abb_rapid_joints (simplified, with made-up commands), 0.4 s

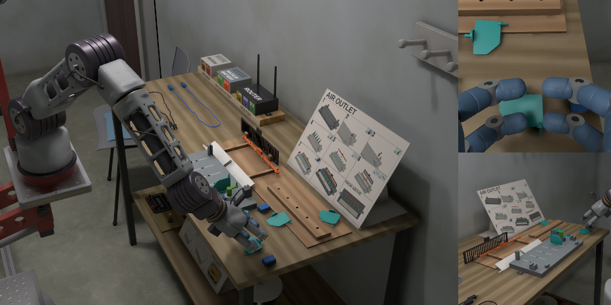R joints 69 48 87 61 46 -24, 711 -594 49, 68 -1 -74, 0 -100 2, 13, tips 18 -15 131, 18 14 131, -18 15 131, -18 -15 130. Torso joints 323. Base. Camera 175 -1574 980, 37 77 -52, 90 -44 -1
MoveAbsJ [68.6,47.8,87.1,61.4,45.5,-24.5], v10, fine, tool0;
g_MoveTo 13.0;
Set_thumb [18.2,-14.5,130.7];
Set_index [18.4,14.5,130.6];
Set_middle [-18.4,14.6,130.6];
Set_ring [-18.4,-14.9,130.4];
Set_torso [322.8];
Set_base [0.0,0.0,0.0];

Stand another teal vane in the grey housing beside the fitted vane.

MoveAbsJ [72.1,50.0,87.9,71.5,51.4,-34.9], v150, fine, tool0;
g_MoveTo 13.3;
Set_thumb [18.1,-14.7,130.9];
Set_index [18.4,14.3,130.4];
Set_middle [-18.4,14.4,130.4];
Set_ring [-18.4,-15.0,130.5];
Set_base [0.0,-0.1,0.0];
